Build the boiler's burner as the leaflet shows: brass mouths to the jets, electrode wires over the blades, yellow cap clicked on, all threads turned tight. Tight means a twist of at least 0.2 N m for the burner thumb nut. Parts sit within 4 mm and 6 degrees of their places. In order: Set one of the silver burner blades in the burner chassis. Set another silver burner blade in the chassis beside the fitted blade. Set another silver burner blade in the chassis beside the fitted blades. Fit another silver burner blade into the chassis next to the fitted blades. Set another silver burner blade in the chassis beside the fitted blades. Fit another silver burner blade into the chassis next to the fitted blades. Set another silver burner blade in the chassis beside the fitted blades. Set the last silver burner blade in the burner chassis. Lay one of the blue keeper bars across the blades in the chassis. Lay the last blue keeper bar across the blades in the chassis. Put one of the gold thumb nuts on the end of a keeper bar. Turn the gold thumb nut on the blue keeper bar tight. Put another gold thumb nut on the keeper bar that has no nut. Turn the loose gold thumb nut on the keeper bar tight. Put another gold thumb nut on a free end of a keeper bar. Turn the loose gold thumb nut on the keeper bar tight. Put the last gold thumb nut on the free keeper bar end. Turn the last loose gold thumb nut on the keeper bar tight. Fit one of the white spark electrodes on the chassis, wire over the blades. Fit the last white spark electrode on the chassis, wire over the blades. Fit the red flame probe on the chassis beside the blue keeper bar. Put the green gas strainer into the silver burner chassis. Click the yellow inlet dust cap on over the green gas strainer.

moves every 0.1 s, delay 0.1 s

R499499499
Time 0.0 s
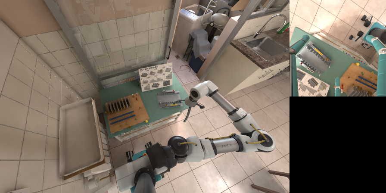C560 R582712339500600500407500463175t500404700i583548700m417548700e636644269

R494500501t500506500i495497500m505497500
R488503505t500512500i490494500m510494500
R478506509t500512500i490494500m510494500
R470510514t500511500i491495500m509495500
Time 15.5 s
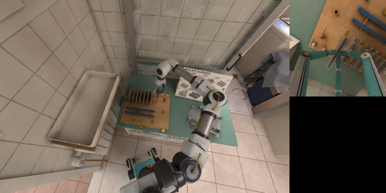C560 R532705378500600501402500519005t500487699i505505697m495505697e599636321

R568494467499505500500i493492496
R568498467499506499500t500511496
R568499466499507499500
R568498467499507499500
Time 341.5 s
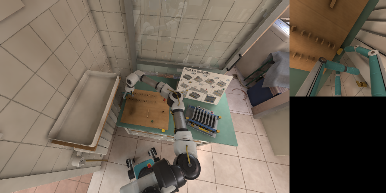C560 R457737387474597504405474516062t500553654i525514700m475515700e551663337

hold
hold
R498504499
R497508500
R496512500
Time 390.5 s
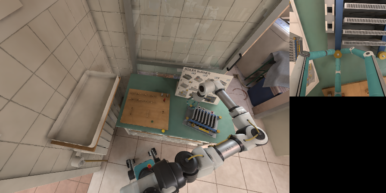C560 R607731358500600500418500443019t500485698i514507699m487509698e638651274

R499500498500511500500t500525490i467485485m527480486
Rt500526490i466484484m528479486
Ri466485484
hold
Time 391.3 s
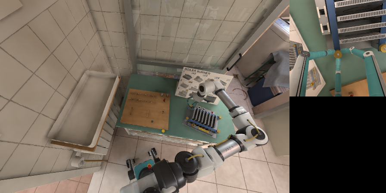C560 R607731358500600500410500457018t500485698i514507699m487509698e638651274

hold
Ri465486484m527478485
hold
hold
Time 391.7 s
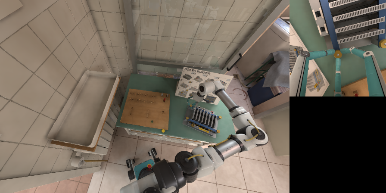C560 R607731358500600500406500465018t500485698i514507698m487509698e638651274

R499500498500505500500t500526490m528478485
R499500499500510499500
R499500499500510499500
hold
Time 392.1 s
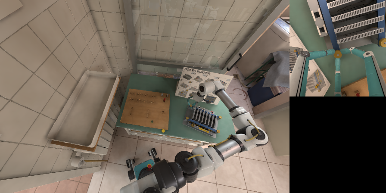C560 R607731358500600500405500469018t500485698i514507698m487508698e638651274

hold
hold
R499500498500506500500
R499500498500510500500
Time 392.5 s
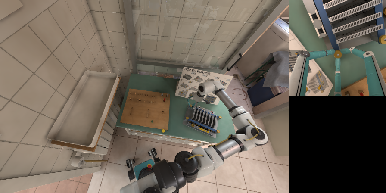C560 R607731358500600500403500474018t500485698i514507699m487508698e638651275

R499500498500510500500t500525490i465486484m527477485
hold
hold
hold
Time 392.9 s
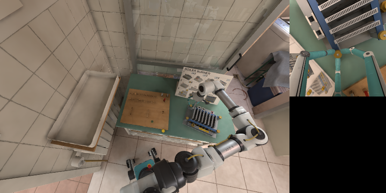C560 R607731358500600500401500483018t500485698i514507698m487508698e638651274

R499500499500506500500
R499500499500511500500
R499500499500510500500
hold
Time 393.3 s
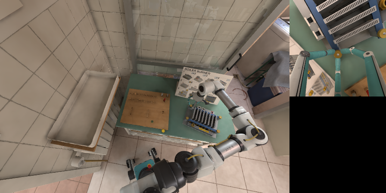C560 R607731358500600500401500489018t500485698i514507699m487508698e638651274

Rt501525490i464487483m527476485
hold
hold
R499500498500506500500
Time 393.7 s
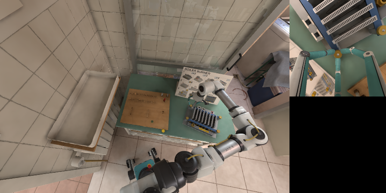C560 R607731358500600500400500493018t500485698i514507698m487508698e638651275

R499500498500511500500
R499500498500511500500t501526490i463487483m527475484
hold
hold
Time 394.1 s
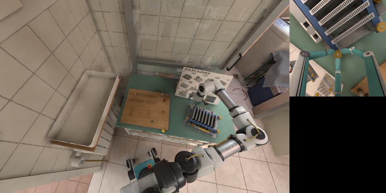C560 R607731358500600500400500502018t500485698i514507698m487508698e638651274

hold
R499500499500506500500
R499500499500510500500
R499500499500510500500
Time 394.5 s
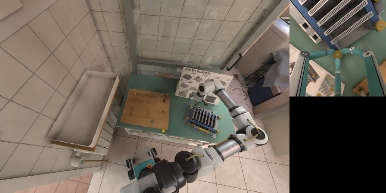C560 R607731358500600500400500506018t500485698i514507698m487508698e638650274

Rt501525490i463488483m526474485
hold
hold
R499500498500506500500
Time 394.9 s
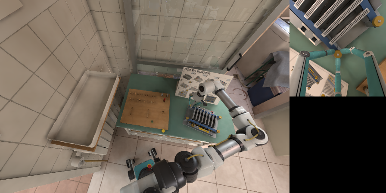C560 R607731358500600500401500513018t500485698i514507698m487508698e638650274

R499500498500511500500t501526490i462489483m526473484
R499500499500511500500
hold
hold
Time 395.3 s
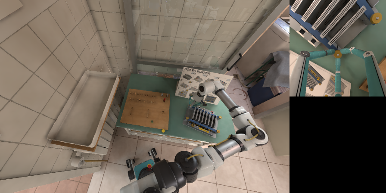C560 R607731358500600500402500521018t500485698i514507698m487509698e638650274

hold
R499500498500506500500t501525490i462490483m525472484
R499500498501511500500
R499500499501511500500
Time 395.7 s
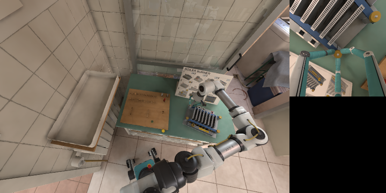C560 R607731358500600500403500526018t500485698i514507698m487509698e638650274

hold
R499500499t501526490i461490482m525471484
hold
hold
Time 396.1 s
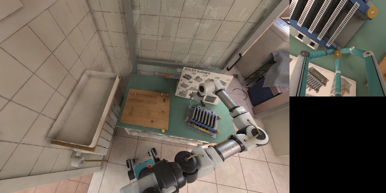C560 R607731358500600500405500532018t500485698i514507698m487509698e638650274

R499500499500506500500
R499500499500510500500
R499500499500510500500t501525490i461491482m525470483
hold
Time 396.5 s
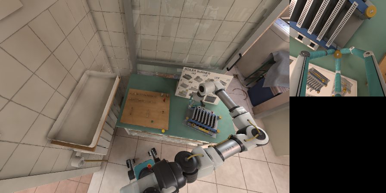C560 R607731358500600500407500537018t500485698i514507698m487509698e638650274

hold
Rt501526490i460492482m525469483
Rt501526490i459492482
Rt501520493i468493488m523481489
Rt500507498i489498497m507491497
Rt500499500i501500500m499500500
Rt500498500i501501500
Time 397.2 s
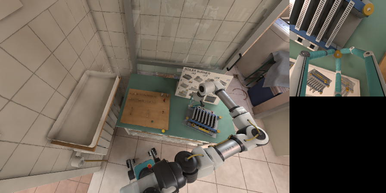C560 R607731358500600500409500541019t500485698i514507699m487510698e638650274

Rt500498500i501502500m498500500
Rt500498500i501502500m498500500
Rt500495500i504503500m495502500
Rt500493500i504504500m494502500
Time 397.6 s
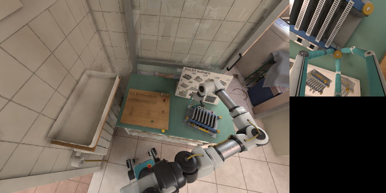C560 R607731358500600500409500541025t500482698i517508699m484511699e638650274

Rt500492501m496501501
Rt500493502i502502501m498500501
R500497499t500494502
R500489499
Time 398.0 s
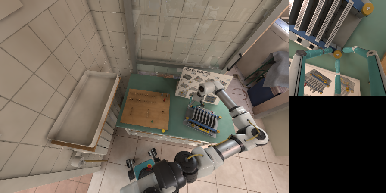C560 R607731358500600500409500541036t500475699i521512699m479512699e638650274

R500482499
R499482499t500501500e500504502
Rt500503499m499500500
Rt500504499
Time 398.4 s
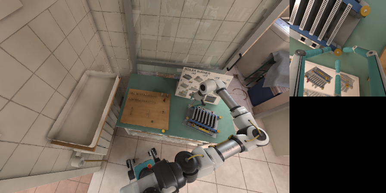C560 R607726358500600500409500542039t500472700i522512700m479512700e638650274

hold
hold
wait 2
R498488499t500504500i495497500m505498500
R494478501
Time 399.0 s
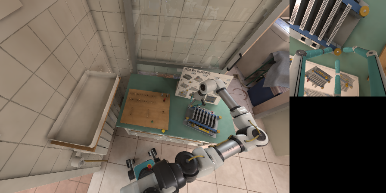C560 R607726358500600500409500541037t500475699i522512700m478512700e638651274

R481470509500499500500t500504500m505498500
R466470517500497500500t500503499i495497498m504497498
R450477526500495500500t500510497i487493495m512493495
R441486532500493499500t500501500i498499500m502499500
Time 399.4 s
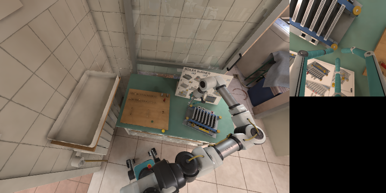C560 R602718361500600500409500540025t500480699i516509699m484509699e636652278

R436494534500492499500t500504499i495497499m506497499
R435498534500492500500t500495502i508505503m493504503
R435498534500492500500
R435498534500491500500e456510550
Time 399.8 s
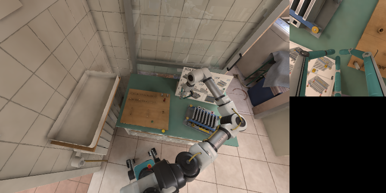C560 R582715372500600500405500532013t500484698i510506698m490506698e626659296

R434499534501491500500
R435501534501492500500
R440508531501493500500
R448516527501494500500
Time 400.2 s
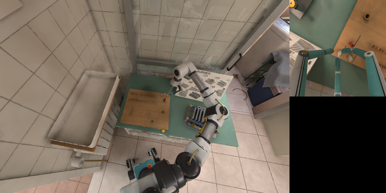C560 R559715385500600500403500522025t500481699i516510700m484509699e610662314

R464523518
R479524510501498500500
R492517503
R497508500
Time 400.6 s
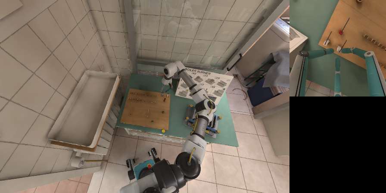C560 R546722392500600500401500517025t500481699i516510700m484509699e599665322

R499501499
hold
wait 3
R500498498
hold
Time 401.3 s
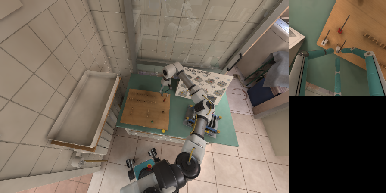C560 R545725393500600500401500517025t500481699i516510700m484509699e598666322

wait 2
R499503498
R499508499
R499513499
R500514499
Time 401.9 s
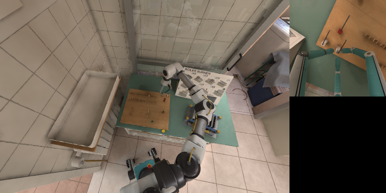C560 R545727393500600500401500517025t500481699i516510700m484509699e598667322

R499514499
R500513499
hold
hold
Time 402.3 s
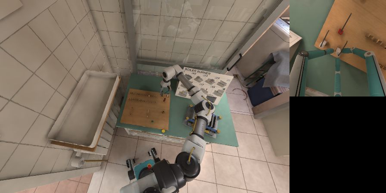C560 R545731393500600500401500517025t500481699i516510700m484509699e599668322

R499500498
R499499498
hold
Rt500502500i497498500m502499500
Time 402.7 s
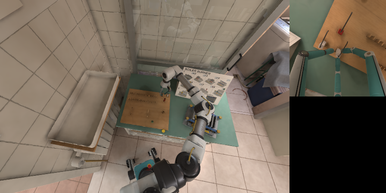C560 R545733393500600500401500517025t500481699i516510700m484509699e599669321

Rt500508500i496497500m504498500
Rt500505500i495497500
Rt500505500i495497500m504498500
Rt500504500i496498500m504497500
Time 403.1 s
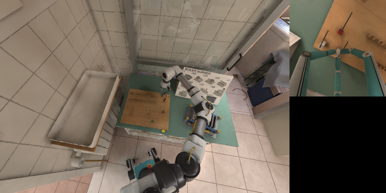C560 R545733393500600500401500517015t500487699i512507700m487508699e599669321

Rm504497500
Rt500502499i495498498m504498498
Rt500508496i487493494m512493494
Rt500514494i479489490m520489491
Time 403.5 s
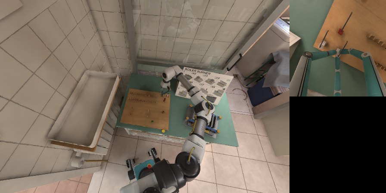C560 R545733393500600500401500517010t500490699i510505700m489506699e599669321

R500496499t500515494i478488490m522489491
R500494499i477488490m523489490
R500491499t500514494i477488489
R499488499
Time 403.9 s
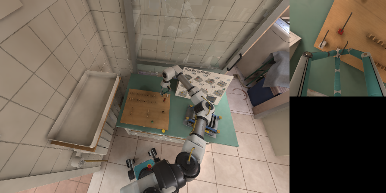C560 R545732393500600500401500517007t500492698i509504699m490505699e599669321

R499485499
R499482498
R499476498
R500468498
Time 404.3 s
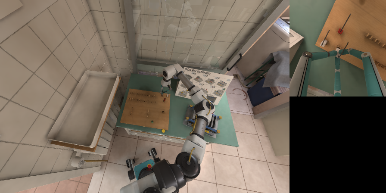C560 R545727393500600500401500517007t500493697i509504699m490505699e599667322

R505454496
R513445493
R533451484500502500500
R551465475499504500500t500513495i476489489m524488489
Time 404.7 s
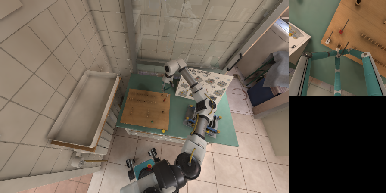C560 R548712391500600500401500517007t500493697i509504699m490505699e599662322

R566482468499506500500
R571492466499507500500
R572497466500508500500
R572498466500508500500
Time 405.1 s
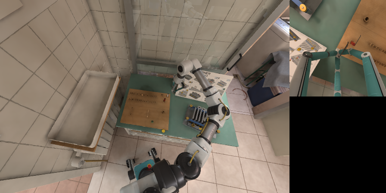C560 R570706382500600500403500524006t500493697i509504699m490505699e614659311

R572498465500508499500
R571498465500508499500
R571498465500508500500
R572499465499508500500
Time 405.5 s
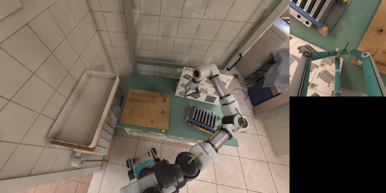C560 R594706370500600500406500533006t500493697i509504699m490505699e629656293

R572500466499508500500
R569505467499507499500t500512496m524489489e520487451
R559520472500505499500e515490458
R545535477500504500500e511494466
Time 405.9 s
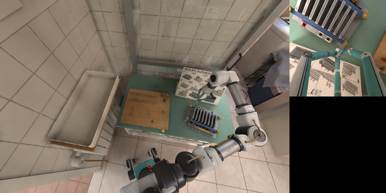C560 R619707359500600500409500541007t500493697i509504699m490505699e638650275

R527541486
R512536493
R503523497
R499511499
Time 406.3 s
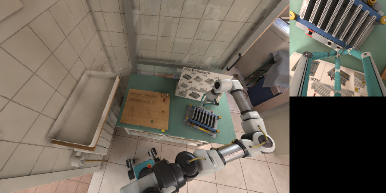C560 R628721355500600499410500544007t500492698i509504699m490505699e640649267

Ri475490489m525490489
hold
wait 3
R499498500
hold
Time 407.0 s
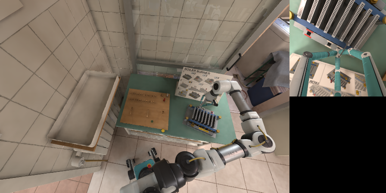C560 R628723355500600500410500544007t500493697i509505699m490505699e640649266

hold
hold
hold
R499499497502500502500
R499500497503501505500
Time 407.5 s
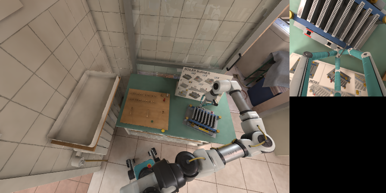C560 R628723356500600500410500544007t500493697i509505699m490505699e640649267

R500501496
R500501498
R499503499
R499505499
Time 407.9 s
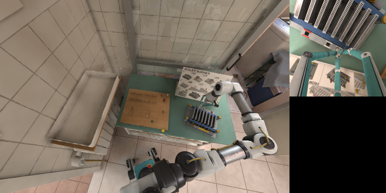C560 R627723355495600502411495544007t500493697i509505699m490505699e641648264

hold
hold
hold
Ri474491489m526490489
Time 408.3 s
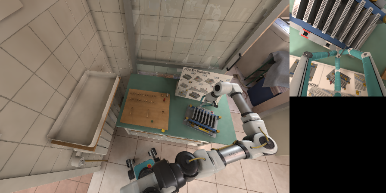C560 R628725355495600502411495545007t500493697i509505699m490505699e641648264

hold
R499499499
R499502499
R499505499
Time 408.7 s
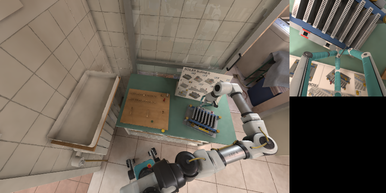C560 R627725355495600502411495545007t500493697i509505699m490506699e641648264

R499507499
R499507499
R500505498
hold
